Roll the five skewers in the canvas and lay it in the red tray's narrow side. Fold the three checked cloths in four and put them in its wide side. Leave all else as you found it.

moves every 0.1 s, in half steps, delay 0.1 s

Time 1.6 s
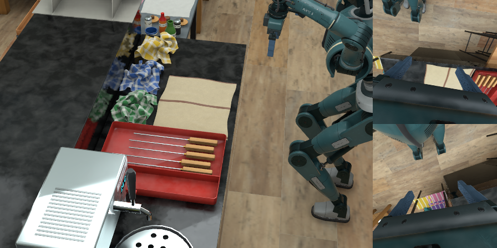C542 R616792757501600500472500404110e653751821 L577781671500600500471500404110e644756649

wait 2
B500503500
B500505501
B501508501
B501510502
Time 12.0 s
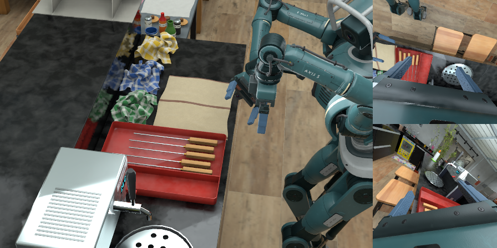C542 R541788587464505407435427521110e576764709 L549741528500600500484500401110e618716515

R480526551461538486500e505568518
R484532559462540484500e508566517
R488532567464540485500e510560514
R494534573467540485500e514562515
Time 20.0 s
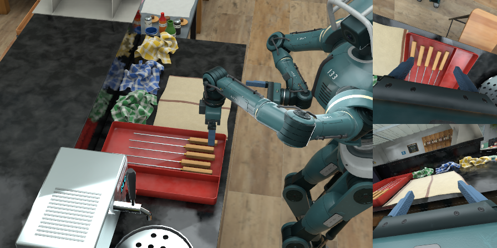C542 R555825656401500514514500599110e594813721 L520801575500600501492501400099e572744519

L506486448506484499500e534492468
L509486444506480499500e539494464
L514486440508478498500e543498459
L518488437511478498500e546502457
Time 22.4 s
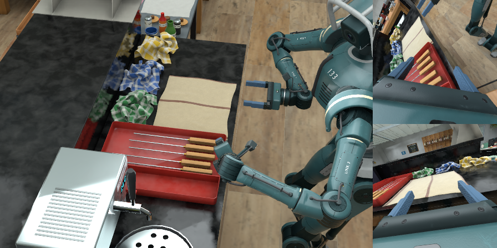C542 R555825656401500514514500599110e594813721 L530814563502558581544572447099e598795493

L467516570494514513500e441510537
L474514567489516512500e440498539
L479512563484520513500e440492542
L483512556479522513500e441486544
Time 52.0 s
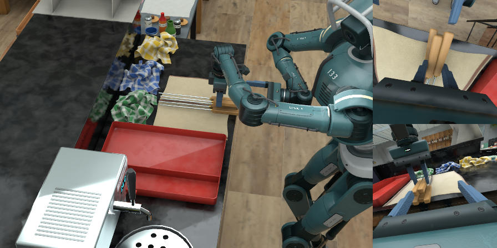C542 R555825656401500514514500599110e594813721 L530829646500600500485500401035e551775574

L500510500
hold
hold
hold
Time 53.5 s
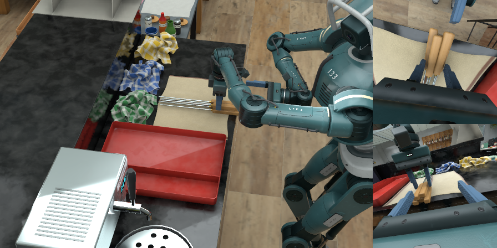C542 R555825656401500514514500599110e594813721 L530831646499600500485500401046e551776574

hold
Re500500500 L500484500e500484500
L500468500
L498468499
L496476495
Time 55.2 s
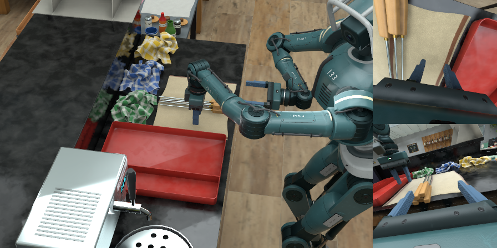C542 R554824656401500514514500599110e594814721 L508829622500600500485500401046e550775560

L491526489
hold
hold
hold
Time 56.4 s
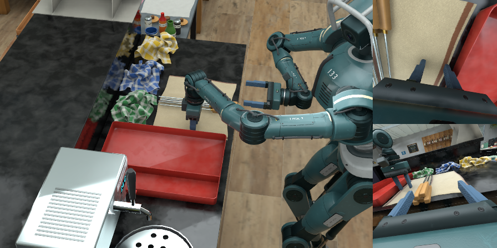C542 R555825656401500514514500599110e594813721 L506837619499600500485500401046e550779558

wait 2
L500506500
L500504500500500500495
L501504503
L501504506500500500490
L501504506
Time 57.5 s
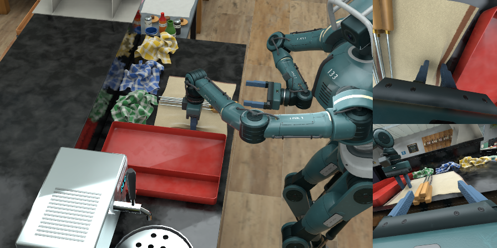C542 R555825656401500514514500599110e594813721 L506837620499600500485500401030e550779559

L500504507500500500494
L503504507
L503504507500500500495
L502504508
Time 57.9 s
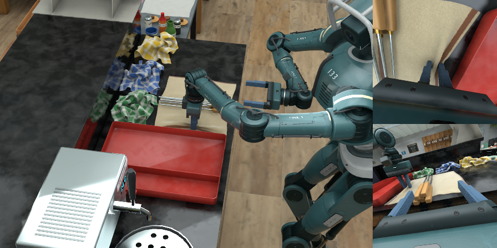C542 R555825656401500514514500599110e594813721 L507837622499600500485500401018e550779560

L502504508500500500495
L503504507
L501504506
hold
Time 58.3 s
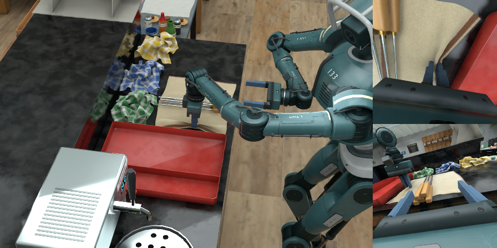C542 R555825656401500514514500599110e594813721 L507837623499600500485500401009e550779562

hold
hold
hold
hold
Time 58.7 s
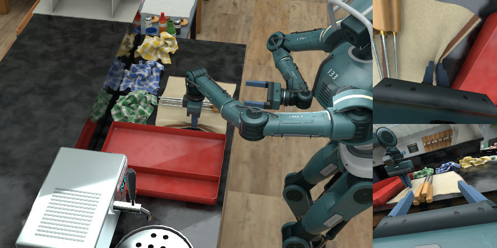C542 R555825656401500514514500599110e594813721 L507837624499600500485500401009e550779562

hold
hold
hold
hold
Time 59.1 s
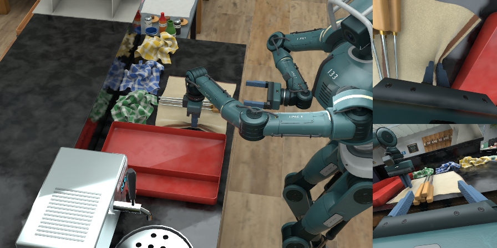C542 R555825656401500514514500599110e594813721 L507837624499600500485500401009e550779562

hold
hold
hold
hold
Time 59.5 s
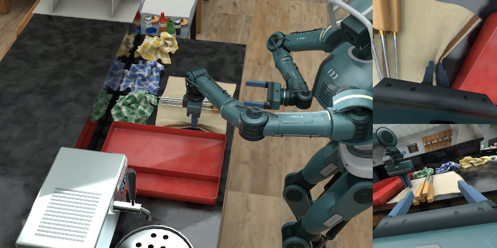C542 R555825656401500514514500599110e594813721 L507837624499600500485500401009e550779562

hold
hold
hold
hold
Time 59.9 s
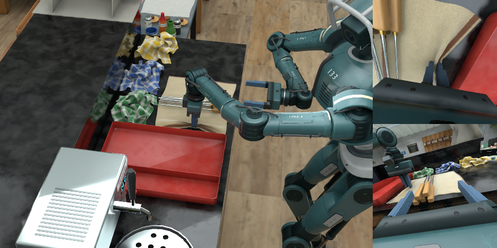C542 R555825656401500514514500599110e594813721 L507837624499600500485500401009e550779562

hold
hold
hold
hold
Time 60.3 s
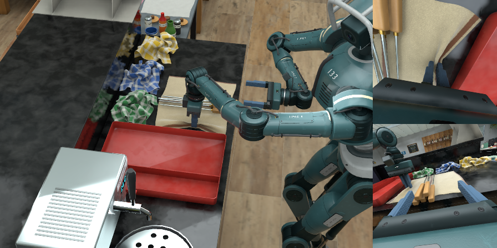C542 R555825656401500514514500599110e594813721 L507837624499600500485500401009e550779562

hold
hold
hold
hold
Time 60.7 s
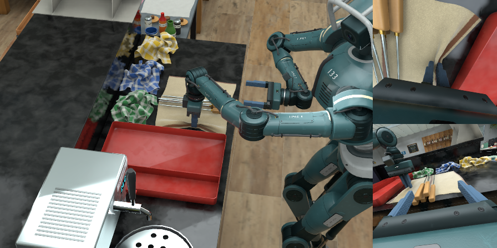C542 R555825656401500514514500599110e594813721 L507837624499600500485500401009e550779562

hold
hold
hold
hold
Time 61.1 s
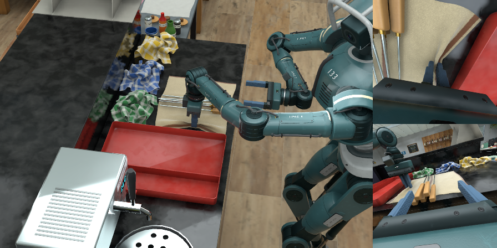C542 R555825656401500514514500599110e594813721 L507837624499600500485500401009e550779562

hold
hold
hold
hold
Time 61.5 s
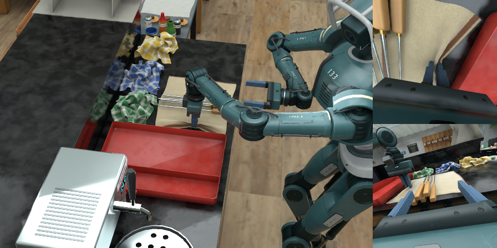C542 R555825656401500514514500599110e594813721 L507837624499600500485500401009e550779562

hold
hold
hold
hold
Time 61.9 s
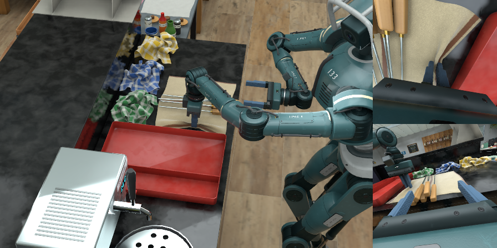C542 R555825656401500514514500599110e594813721 L507837624499600500485500401009e550779562

hold
hold
hold
hold
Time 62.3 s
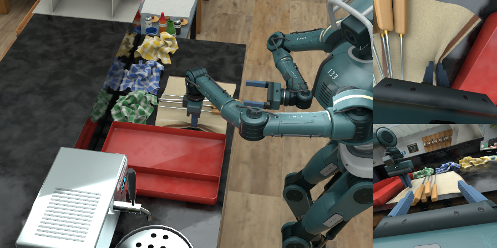C542 R555825656401500514514500599110e594813721 L507837624499600500485500401009e550779562

hold
hold
hold
hold
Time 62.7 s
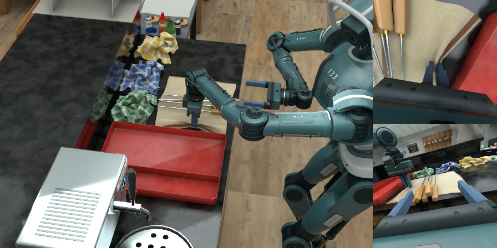C542 R555825656401500514514500599110e594813721 L507837624499600500485500401009e550779562

hold
hold
hold
hold
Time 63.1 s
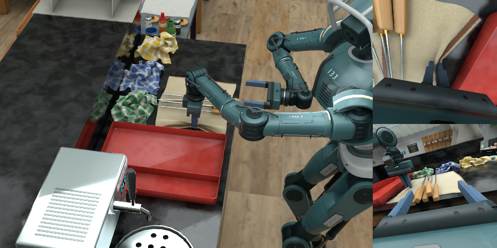C542 R555825656401500514514500599110e594813721 L507837624499600500485500401009e550779562

hold
hold
hold
hold
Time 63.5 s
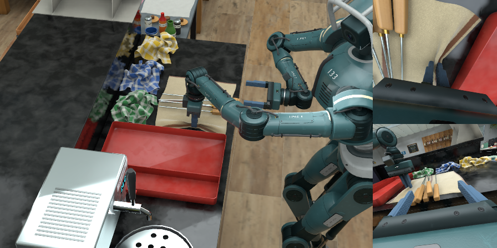C542 R555825656401500514514500599110e594813721 L507837624499600500485500401009e550779562

hold
hold
hold
hold
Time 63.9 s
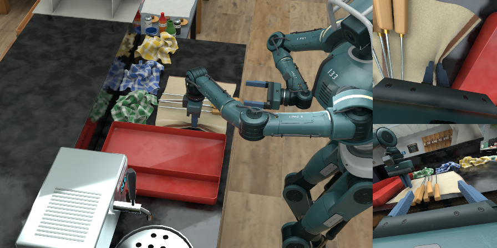C542 R555825656401500514514500599110e594813721 L507837624499600500485500401009e550779562

hold
hold
hold
hold
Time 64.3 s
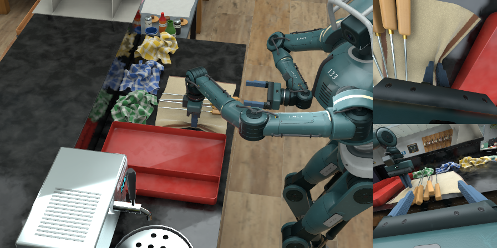C542 R555825656401500514514500599110e594813721 L507837624499600500485500401009e550779562

hold
hold
hold
hold
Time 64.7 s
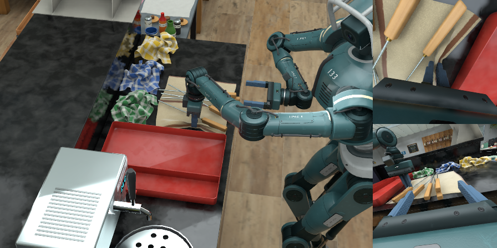C542 R555825656401500514514500599110e594813721 L507837624499600500485500401009e550779562

hold
hold
hold
hold
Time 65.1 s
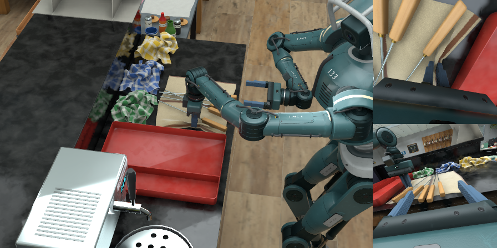C542 R555825656401500514514500599110e594813721 L507837624499600500485500401009e550779562

hold
hold
hold
hold
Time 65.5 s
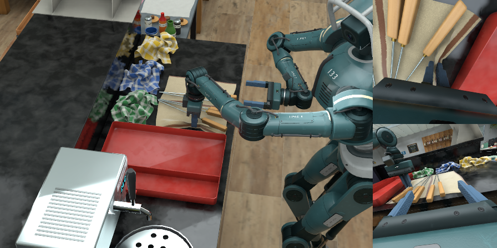C542 R555825656401500514514500599110e594813721 L507837624499600500485500401009e550779562

L501496503
L502488504
L501480506
L502480504
L501488503
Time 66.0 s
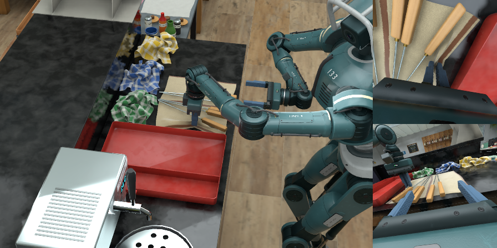C542 R555825656401500514514500599110e594813721 L507836624499600500485500401008e550778563

hold
hold
hold
L498504489500500500497
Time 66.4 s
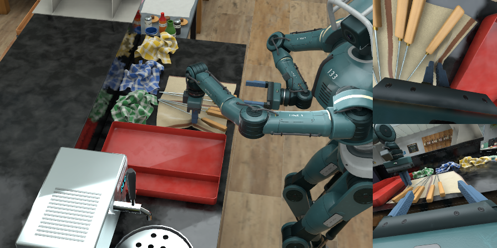C542 R555825656401500514514500599110e594813721 L507833625499600500485500401008e550777563

L497508479
L496508478
L496506481500500500506
L497504486
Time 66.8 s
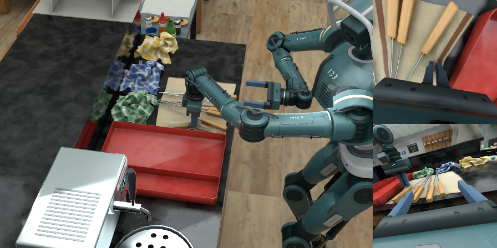C542 R555825656401500514514500599110e594813721 L507835621499600500485500401008e550778560

L498504492500500500514
L499502494
hold
hold
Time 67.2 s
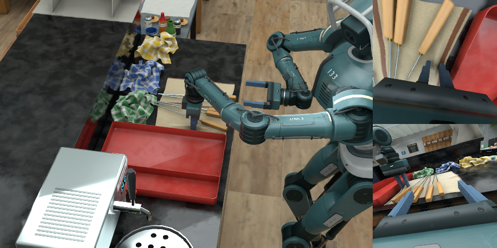C542 R555825656401500514514500599110e594813721 L506835619499600500485500401022e550778558

L500500500500500500521
hold
hold
hold
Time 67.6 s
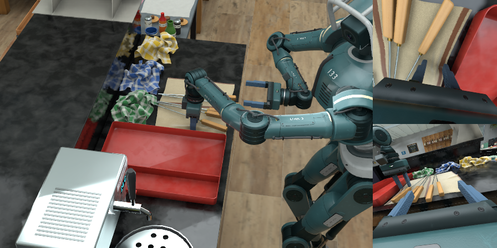C542 R555825656401500514514500599110e594813721 L506835619499600500485500401043e550778558

hold
hold
Re500500500 L502478501500500500504e499482502
L504458505500500500507e499470504
L507456507
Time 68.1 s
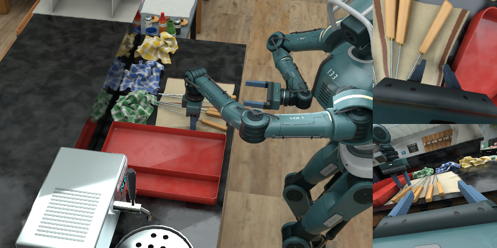C542 R554825656401500514514500599110e594813721 L506832619499600500485500401049e550777558

L510470510500500500512
L511484512500504500500
L514494515498510499516
L519500515498512499500
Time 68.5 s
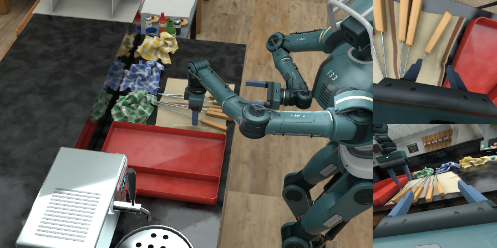C542 R555825656401500514514500599110e593814721 L509826622499600500483500401066e550773559

L522500517500512500515
L525500520500512500500
L529500522501512498515
L534502525501512498500
